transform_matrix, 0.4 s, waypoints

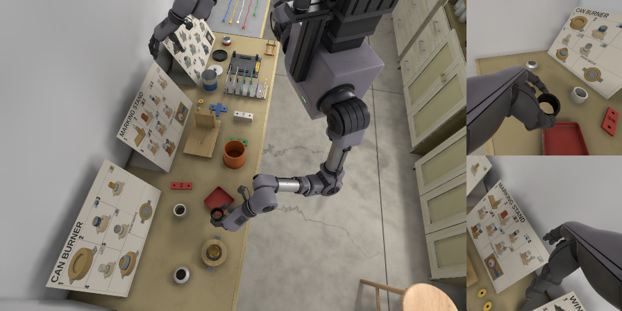R 509 -359 347, 0 0 -100, 100 0 0, 96, tips 15 -12 123, 26 105 124, 5 106 125, -16 106 122, -40 102 103. L 491 293 94, 43 -54 -73, -72 -69 8, 31, tips 15 -14 125, 23 -74 126, 5 -45 63, -12 -43 56, -28 -40 51. Base. Camera 538 579 1108, -16 -45 -88, -95 31 2
right matrix: 0.000 1.000 0.000 0.509 1.000 0.000 -0.001 -0.359 -0.001 0.000 -1.000 0.347; gripper: 0.096; thumb: 0.015 -0.012 0.123; index: 0.026 0.105 0.124; middle: 0.005 0.106 0.125; ring: -0.016 0.106 0.122; little: -0.040 0.102 0.103
left matrix: 0.546 -0.722 0.425 0.491 -0.492 -0.687 -0.535 0.293 0.679 0.083 -0.730 0.094; gripper: 0.031; thumb: 0.015 -0.014 0.125; index: 0.023 -0.074 0.126; middle: 0.005 -0.045 0.063; ring: -0.012 -0.043 0.056; little: -0.028 -0.040 0.051
base: 0.000 0.000 0.000

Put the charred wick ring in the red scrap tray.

right matrix: 0.000 1.000 0.000 0.508 1.000 0.000 0.000 -0.359 0.000 0.000 -1.000 0.347
left matrix: 0.411 -0.872 0.268 0.465 -0.621 -0.482 -0.618 0.229 0.668 0.088 -0.739 0.075; gripper: 0.015; thumb: 0.017 -0.029 0.123; index: 0.022 -0.059 0.123; little: -0.027 -0.040 0.051
